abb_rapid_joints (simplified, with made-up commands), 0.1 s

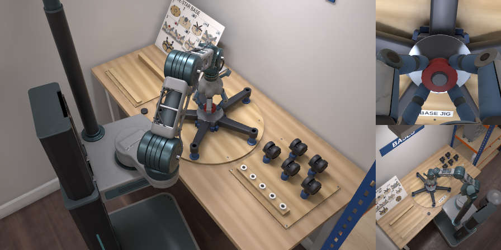R joints 74 -116 37 87 0 57 163, 432 139 88, -1 -1 -100, -51 -86 1, 47, tips 0 -33 157, 34 0 157, 0 33 157, -31 0 157. Torso joints 585. Base. Camera -83 -820 1130, 27 63 -73, 91 -41 -1
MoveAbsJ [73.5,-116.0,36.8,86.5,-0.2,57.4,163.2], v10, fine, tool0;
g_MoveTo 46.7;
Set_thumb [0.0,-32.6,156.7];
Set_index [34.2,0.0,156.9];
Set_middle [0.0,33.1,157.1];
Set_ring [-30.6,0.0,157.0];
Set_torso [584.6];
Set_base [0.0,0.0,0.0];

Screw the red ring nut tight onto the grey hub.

MoveAbsJ [73.5,-116.0,36.8,86.5,0.0,57.1,163.0], v10, fine, tool0;
g_MoveTo 49.7;
Set_thumb [0.0,-34.8,156.8];
Set_index [36.4,0.0,157.0];
Set_middle [0.0,35.4,157.2];
Set_ring [-32.8,0.0,157.1];
Set_base [-0.1,0.0,0.0];
